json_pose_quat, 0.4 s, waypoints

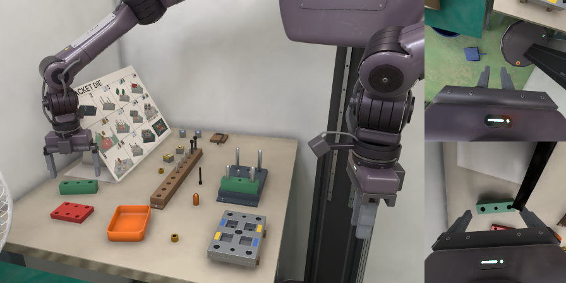R 388 -598 62, 0 1 -100, -67 75 1, 110. L 300 138 163, 0 0 -100, -86 -50 0, 24. Camera 841 251 531, -72 -57 -39, -62 79 -1
{"right": {"position": [0.388, -0.598, 0.062], "rotation": [0.001, -0.357, 0.934, 0.007], "gripper": 0.110}, "left": {"position": [0.300, 0.138, 0.163], "rotation": [0.000, -0.867, 0.498, -0.003], "gripper": 0.024}}

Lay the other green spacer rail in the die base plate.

{"right": {"position": [0.388, -0.596, 0.028], "rotation": [0.001, -0.356, 0.935, 0.004]}, "left": {"position": [0.299, 0.138, 0.163]}}
